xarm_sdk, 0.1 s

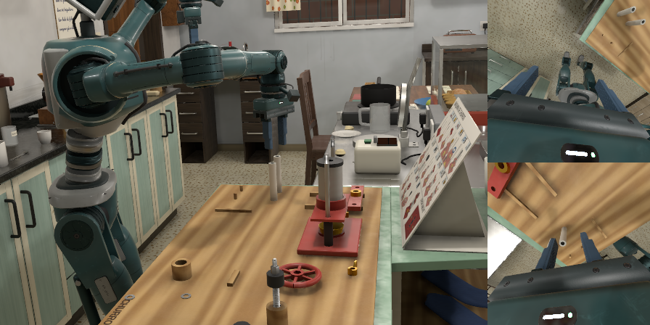R 495 -167 1065, 0 -1 -100, -77 -64 0, 44. L 316 157 1295, 0 0 -100, 0 -100 0, 110. Base. Camera 243 -1668 1442, 11 96 -27, 99 -13 -6
right.set_servo_cartesian([494.6, -167.3, 1065.5, 179.7, -0.2, -50.6])
right.set_gripper_position(344)
left.set_servo_cartesian([315.9, 156.8, 1294.7, 179.9, 0.0, 0.1])
left.set_gripper_position(850)
base.move(0.0, 0.0, 0.0)

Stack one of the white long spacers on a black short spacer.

right.set_servo_cartesian([492.3, -129.8, 1046.5, 180.0, -0.2, -50.5])
left.set_servo_cartesian([316.0, 156.9, 1294.4, 179.9, 0.0, 0.1])
